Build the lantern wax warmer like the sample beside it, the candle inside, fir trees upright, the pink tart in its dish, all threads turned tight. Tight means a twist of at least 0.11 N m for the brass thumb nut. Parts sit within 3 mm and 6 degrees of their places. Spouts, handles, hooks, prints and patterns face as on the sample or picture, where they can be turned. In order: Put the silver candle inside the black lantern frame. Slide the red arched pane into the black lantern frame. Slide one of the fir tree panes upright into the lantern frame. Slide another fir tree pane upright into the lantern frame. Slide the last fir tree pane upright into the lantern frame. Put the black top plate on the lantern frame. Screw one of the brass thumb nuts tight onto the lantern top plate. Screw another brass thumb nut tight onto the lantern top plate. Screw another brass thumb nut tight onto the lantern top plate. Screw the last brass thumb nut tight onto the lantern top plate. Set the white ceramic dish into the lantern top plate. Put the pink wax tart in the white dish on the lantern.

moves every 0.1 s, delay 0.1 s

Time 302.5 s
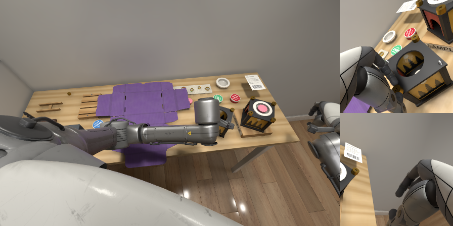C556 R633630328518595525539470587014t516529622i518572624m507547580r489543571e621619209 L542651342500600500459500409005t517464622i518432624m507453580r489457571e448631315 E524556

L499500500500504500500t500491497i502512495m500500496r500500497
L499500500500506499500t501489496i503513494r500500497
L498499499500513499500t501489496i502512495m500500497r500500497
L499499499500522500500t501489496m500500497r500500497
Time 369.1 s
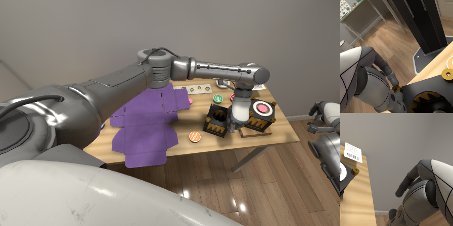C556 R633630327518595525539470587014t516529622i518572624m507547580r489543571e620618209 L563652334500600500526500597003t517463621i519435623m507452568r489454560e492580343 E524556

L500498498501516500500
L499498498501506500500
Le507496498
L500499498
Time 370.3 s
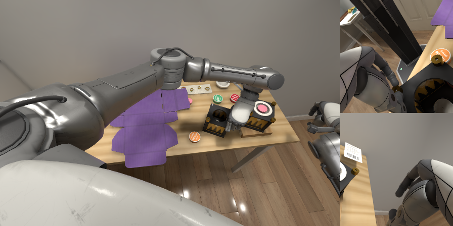C556 R633630327518595525539470587014t516529622i518572624m507547580r489543571e620618209 L563651334500600500545500589003t517463622i519435624m507452568r489454560e496579342 E524556

hold
L499499499t502490497m500499499r500499500
L499499499500499500500t501495499i500505498
L500499498500498500500t500501500i500501500m500501500r500501500
L500498498500493500500i500499500m500501501r500501500
L500496499500485500500t500501500
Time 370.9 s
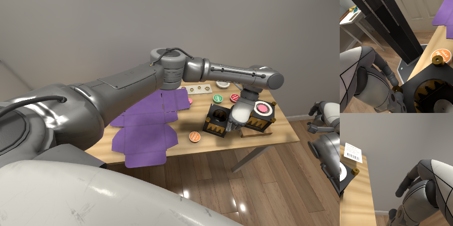C556 R633630327518595525539469587014t516529622i518572624m507547580r489543571e620619209 L563651334500600500541500591005t517465622i519434624m507453568r489454560e495579342 E524556

L500496500500471500500i500499500
L498497500500457500500t500501500i500499500e461508516
L497498501500451499500t500503500i500497500
L497498501500450499500i499496500m500501505r500501504
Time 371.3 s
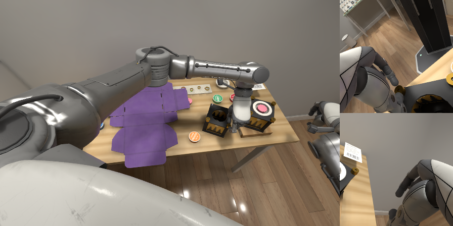C556 R633630327518595525539470587014t516529622i518572624m507547580r489543571e620619209 L563650334499600501494499600007t517465622i519433624m507452568r489454560e485581347 E524556

L497499500500449499500t499503500m500500506r500502506
L498499500500450498500m500500507r500502508
L498500499500450498500m500500507r500501506
L498499499500450498500r500500505
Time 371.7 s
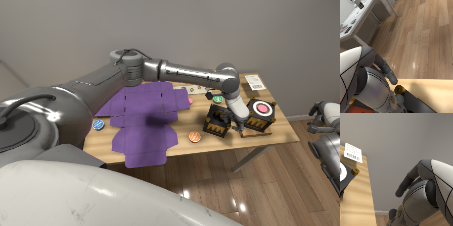C556 R633630327518595525539470587014t516529622i518572624m507547580r489543571e621619209 L564650334498600501427498568011t517469622i518429624m507453575r489457567e464586352 E524556

L498499498500450498500m500500504
L498500498500450499500
L498500498501450499500
L499499499501450499500
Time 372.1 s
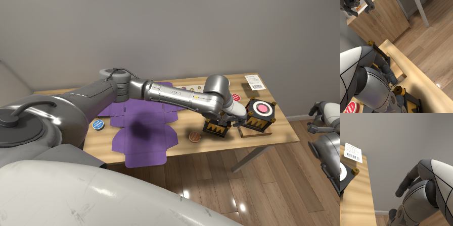C556 R633630327518595525539470587014t516529622i518572624m507547580r489543571e621619209 L563650334499600499400498499011t517469622i518429624m507453580r489456571e452599346 E524556

L499500498501450499500
L499501498502451500500
L499502499502458500500
L498503499501469500500
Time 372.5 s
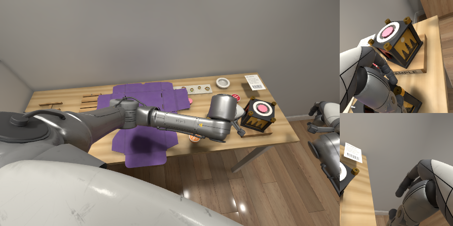C556 R633630327518595525539470587014t516529622i518572624m507547580r489543571e621619209 L563650334500600499426499433012t517469622i518429624m507453580r489456571e457618330 E524556

L498502499501483501500
hold
hold
L498499500501500500500
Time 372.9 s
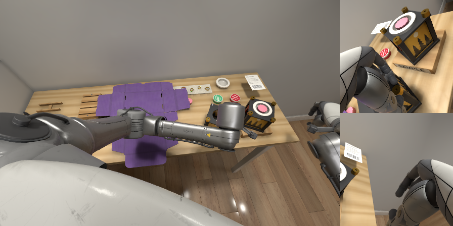C556 R633630328518595525539470587014t516529622i518572624m507547580r489543571e620619210 L563651334500600499442499419012t517469622i518429624m507453580r489456571e463624322 E524556

hold
hold
L499500499e504512484
Le508523465
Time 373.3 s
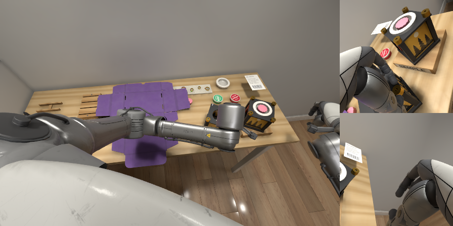C556 R633630327518595525539470587014t516529622i518572624m507547580r489543571e621619209 L563651334500600500442500419012t517469622i518429624m507453580r489456571e463624322 E524556

Le511525457
Le514521455
Le516518454
Le513511467
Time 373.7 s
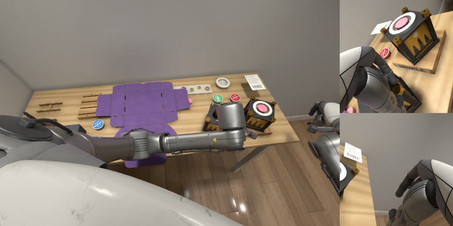C556 R633630328518595525539469587014t516529622i518572624m507547580r489543571e621619210 L563651334500600500442500419012t517469622i518429624m507453580r489456571e467633305 E524556

hold
hold
hold
hold
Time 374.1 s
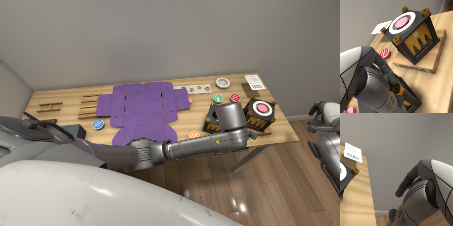C556 R633630328518595525539470587014t516529622i518572624m507547580r489543571e621619210 L563651334500600500442500419012t516469622i518429624m507453580r489456571e469636297 E524556

Lt500499501i500502500
Lt500496501i500505500e498498508
L499500500t501495500e496496512
L498500500500501500500t501494500i501506500e496496512
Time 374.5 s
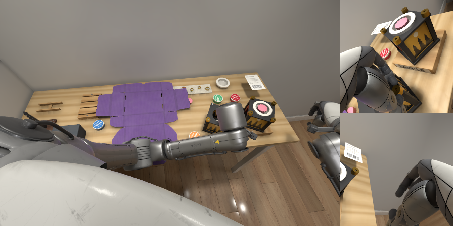C556 R633630328518595525539469587014t516529622i518572624m507547580r489543571e621619210 L563651334500600500442500419007t517466623i518432624m507453580r489456571e468636299 E524556

Lt501494500i500501500e496496511
L499499500500502500500t500497499i500503498e496496512
L499499500500503500500t500493497i501508496m500500497r500500498e495495513
L499499500500506499500t501489495i502512494r500500497e492494517
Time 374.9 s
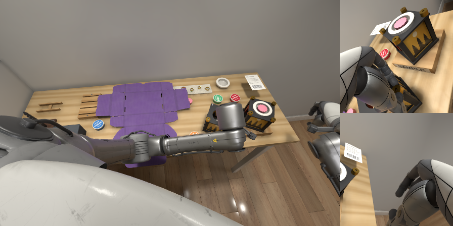C556 R633630328518595525539469587014t516529622i518572624m507547580r489543571e621618210 L563651334499600501440500420005t517464623i518433624m507453580r489456571e467634303 E524556

L499499500500513499500t501491496i502510495m500500496r500500497e484488529
L499499499499522500500t501490497m500500497r500500497e480483536
L499498500499534500500t501489496i502510495m500500497r500500497
L499498500499543500500t501489497m500500497r500500497
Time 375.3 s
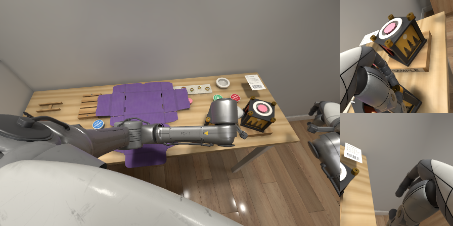C556 R633630328518595525539470587014t516529622i518572624m507547580r489543571e621619210 L563652334499600500421500438003t517463622i519435623m507453575r489456567e461630314 E524556

L499498500499547500500t501489497i502510496m500500497r500499497
L500498500499548499500t501489497m500500497r500499497
L500498500499548499500t501489496m500500497r500499497
L500499500499548499500t501489496m500500497r500499497
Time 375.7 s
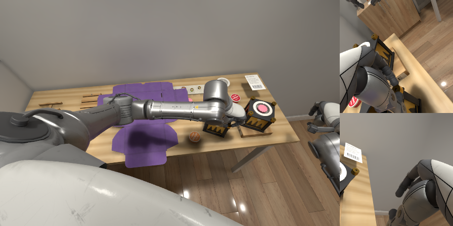C556 R633630327518595525539469587014t516529622i518572624m507547580r489543571e621618209 L563652334499600501400499504003t517463622i519435623m507453572r489455563e453617332 E524556

L500498500499548500500t501489496m500500497
L500498499499548500500t501489497m500499498r500499498e529463522
L500498499499548500500t501489497r500499499
L500498499498548500500t501489496m500499499
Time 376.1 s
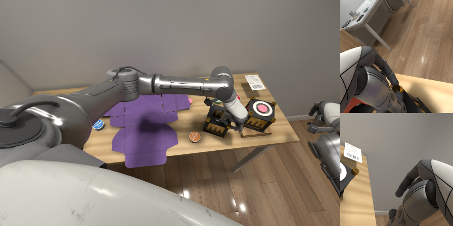C556 R633630327518595525539470587014t516529622i518572624m507547580r489543571e621619209 L563652334500600502428499569003t517463622i519435623m507452568r489454560e459599346 E524556

L500498499499549500500t501489496
L500498498499549500500
L500498498500549501500t501490496
L499498498500547501500
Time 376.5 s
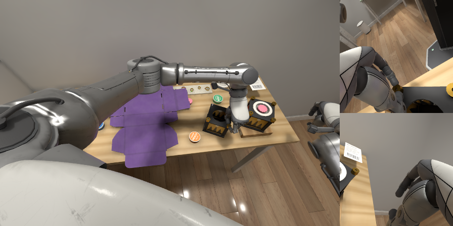C556 R633630327518595525539470587014t516529622i518572624m507547580r489543571e620619209 L563652334501600500492500600003t518463622i519434623m507452568r489454560e478589346 E524556

L499498498500539501500
L499498498500529501500e533486489
L498498498500517501500
hold
